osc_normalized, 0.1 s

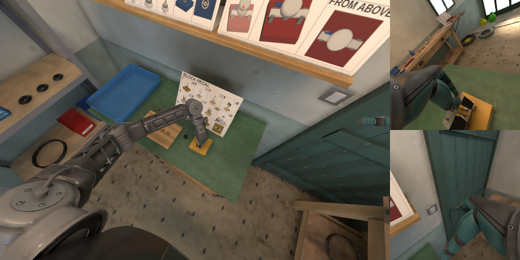R 539 -258 612, 49 29 -82, 50 -87 0, 96, tips 15 -12 123, 21 106 124, 4 106 125, -13 107 122. L 464 149 140, 2 0 -100, 57 82 1, 0, tips 15 -37 123, 16 -58 124, 7 -44 66, -10 -41 58. Base. Head 31 64. Camera 214 32 846, 38 22 -90, 51 -86 0

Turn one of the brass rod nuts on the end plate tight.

[0.000, 0.000, 0.000, 0.000, 0.000, 0.000, -1.00, 0.000, 0.000, 0.000, 0.000, 0.000, 0.000, 0.000, 0.000, 0.000, 0.000, 0.000, 0.000, 0.005, 0.002, 0.000, -0.001, 0.001, -0.020, 1.00, 0.000, 0.000, 0.000, 0.000, 0.000, 0.000, 0.000, 0.000, -0.006, 0.000, 0.000, 0.000, 0.000, 0.000, 0.000, 0.000, 0.000]
